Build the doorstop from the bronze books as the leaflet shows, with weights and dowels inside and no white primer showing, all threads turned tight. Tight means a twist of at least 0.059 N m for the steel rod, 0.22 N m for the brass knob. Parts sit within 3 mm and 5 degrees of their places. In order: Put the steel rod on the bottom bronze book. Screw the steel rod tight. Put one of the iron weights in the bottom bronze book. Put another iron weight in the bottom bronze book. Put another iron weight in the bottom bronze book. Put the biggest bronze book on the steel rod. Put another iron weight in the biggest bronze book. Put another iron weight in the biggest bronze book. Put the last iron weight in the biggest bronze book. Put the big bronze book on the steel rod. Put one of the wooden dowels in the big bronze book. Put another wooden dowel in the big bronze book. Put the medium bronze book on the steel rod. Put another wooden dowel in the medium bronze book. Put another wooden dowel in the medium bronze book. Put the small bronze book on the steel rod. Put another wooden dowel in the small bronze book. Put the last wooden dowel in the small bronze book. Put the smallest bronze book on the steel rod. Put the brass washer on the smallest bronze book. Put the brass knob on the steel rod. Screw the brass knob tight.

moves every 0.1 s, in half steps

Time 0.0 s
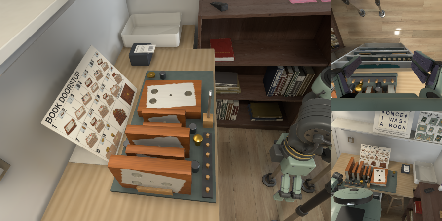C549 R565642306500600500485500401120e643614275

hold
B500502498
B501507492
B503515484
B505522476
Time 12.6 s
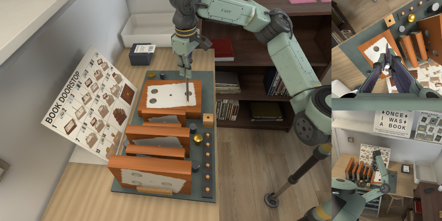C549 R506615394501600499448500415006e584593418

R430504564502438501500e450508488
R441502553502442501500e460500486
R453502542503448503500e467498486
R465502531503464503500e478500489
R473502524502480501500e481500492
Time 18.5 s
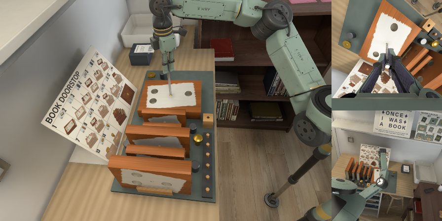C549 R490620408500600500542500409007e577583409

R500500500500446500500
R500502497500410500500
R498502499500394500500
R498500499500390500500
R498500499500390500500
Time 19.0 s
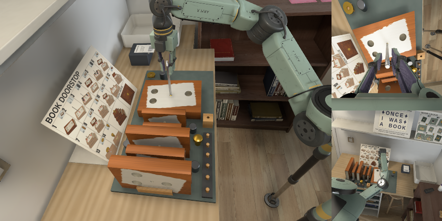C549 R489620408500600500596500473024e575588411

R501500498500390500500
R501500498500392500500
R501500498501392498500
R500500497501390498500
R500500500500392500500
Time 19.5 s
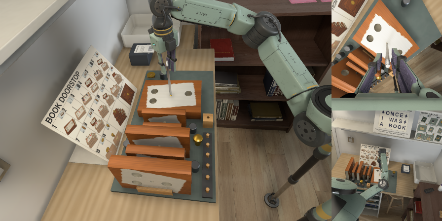C549 R490620407500600500574500568024e573593414

R502502501500392500500
R501500498500392500500
R501500498500390500500e499506502
R501500498500390500500
R502500501500390500500
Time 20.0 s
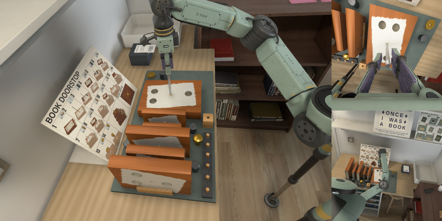C549 R490620407500600500481500598024e572597415

R500500500500392500500e504494498
R502502501500392500500
R502500501503390500500
R500500500500392500500e500498500
R500500500500390500500e504490498
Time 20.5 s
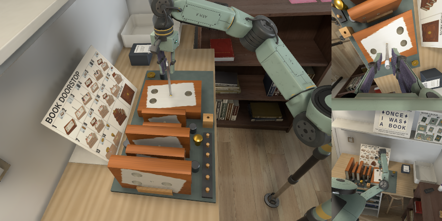C549 R490621408500600500407500537024e572597415

R503498503500392500500
R500500503501390498500e501500498
R499502502501388498500e500494497
R499500502500390500500
R499498502500390500500e499506502
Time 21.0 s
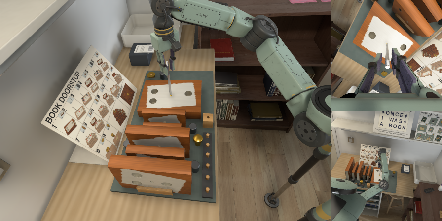C549 R490620408500600500420500440024e572597415

R499500502500392500500e504494498
R500500500500390500500
R500500500500398500476
R497500500500430500500
R499502502500468500500
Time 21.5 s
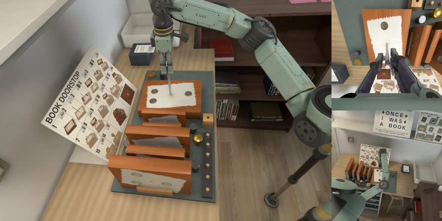C549 R490621408500600500489500401015e571598415

R500500500500488500500
hold
hold
hold
hold
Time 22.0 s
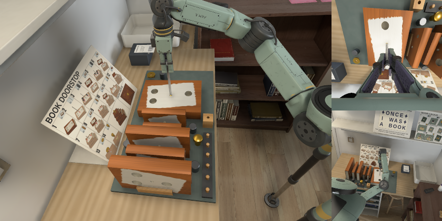C549 R490621408500600499492499400007e571598415

R500498500502546501500
R503500500500592500500
R503500500500610500500
R501500498500610500500
R501500498500610500500e512474492
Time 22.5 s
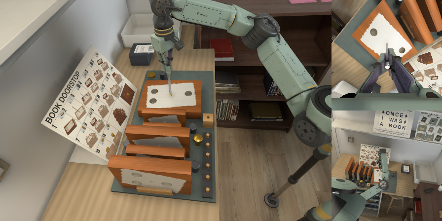C549 R490621408500600500420500440006e573595415

R501500498500610500500
R501500498500610500500
R501500498500610500500
R501500498500612500500
R500500497500610500500
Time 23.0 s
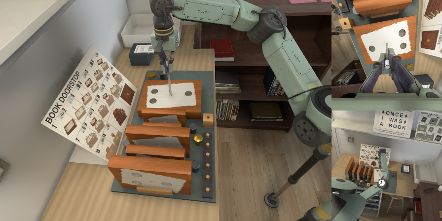C549 R490621408500600500407500538006e576589412

R500500497500610500500e503494497
R500500497500612500500
R498498499500612500500e499504502
R498500499499610502500
R498498499499610502500e500502500
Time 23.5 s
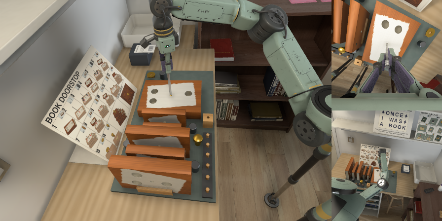C549 R490621408500600500485500599006e576587411

R498500499500614500500e500502500
R498498499500612500500e501498498
R500498500500612500500e502502501
R500498500500612500500
R500498500500612500500e499502502
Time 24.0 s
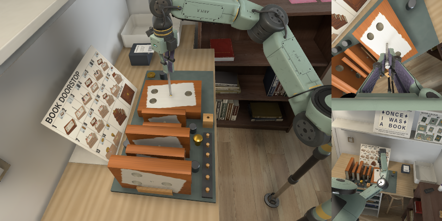C549 R490621408500600500578500563006e576587411

R500500500502610501500
R500498500500612500500e500502500
R500498500500610500500e499506502
R500498500500612500500e498500499
R500498500500608500500e502502501
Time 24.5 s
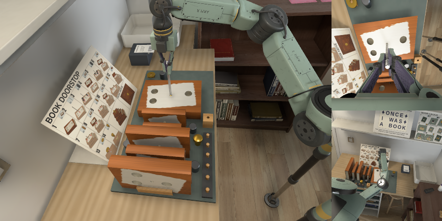C549 R490621408500600500594500465006e576587411

R502498501500612500500
R502498501500612500500
R502498501502606501500
R500498500500564500500
R500498500500524500500
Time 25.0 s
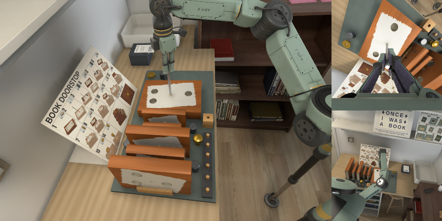C549 R490621408500600500540500408006e577583409

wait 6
R500496500
hold
hold
R500496500500494500518
R500496500500482500500
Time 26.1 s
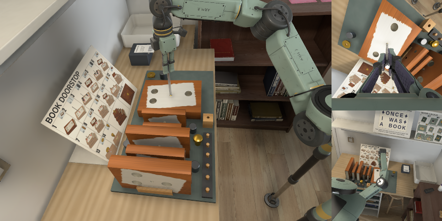C549 R490621408500600500542500409008e577583409

R500496500500448500500e495518509
R500498497500412500500
R498502499500396500500
R498502499501392498500
R500500497501388498500
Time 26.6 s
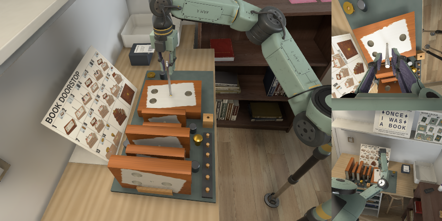C549 R489621408500600500596500472025e575589412

R500502497500392500500
R501502498500392500500
R501500498500390500500
R500500500500390500500
R500500500500392500500
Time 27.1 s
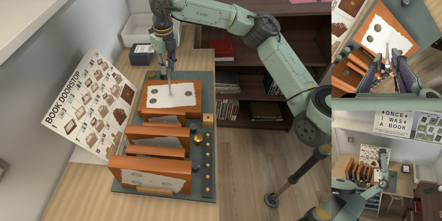C549 R490621408500600500574500567025e573594414

R501500498500390500500
R501500498501390498500e496510502
R501500498503392500500e500500500
R503500500500390500500
R502500501500390500500e499506502
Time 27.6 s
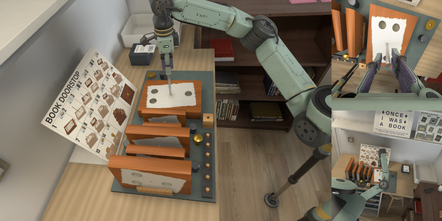C549 R490621407500600500481500598025e572597415

R502500501500392500500e504494498
R502500501500392500500
R502500501500392500500e499502502
R500502500501392498500e501492498
R502500501501392498500
